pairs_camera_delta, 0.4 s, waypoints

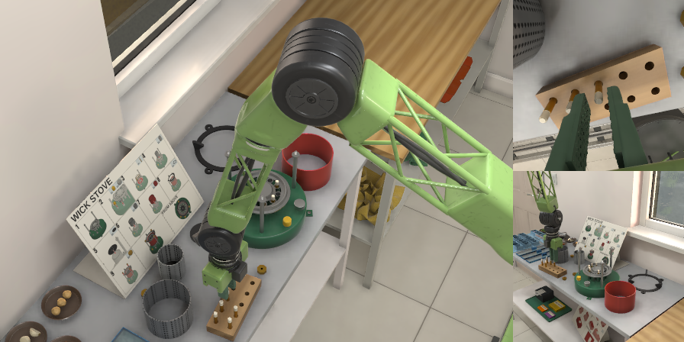R -65 269 1616, 0 66 75, 50 -65 57, 20. Base. Camera 1445, 0 -66 -75

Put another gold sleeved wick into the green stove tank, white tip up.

position x=-1 y=+5 z=+5 rotation rx=+0.0 ry=+0.0 rz=+0.0 | base forward=+0 left=+0 turn_left=+0.0
